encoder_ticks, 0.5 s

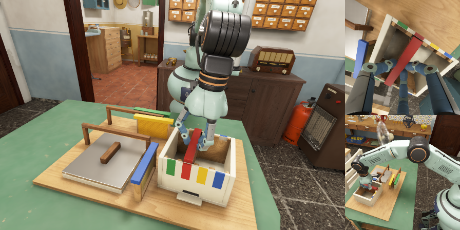R joints -3 52 62 -5 62 -76, 642 13 122, -1 -7 -100, 15 99 -7, 16, tips 0 -22 146, 9 9 143, -10 9 143. Torso joints 311. Base. Camera 1016 -17 391, -88 -9 -47, -14 99 7
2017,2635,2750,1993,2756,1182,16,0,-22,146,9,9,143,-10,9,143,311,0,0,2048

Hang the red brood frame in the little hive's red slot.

2016,2642,2759,1985,2741,1183,2,0,-12,142,6,3,140,-6,3,140,311,0,0,2048
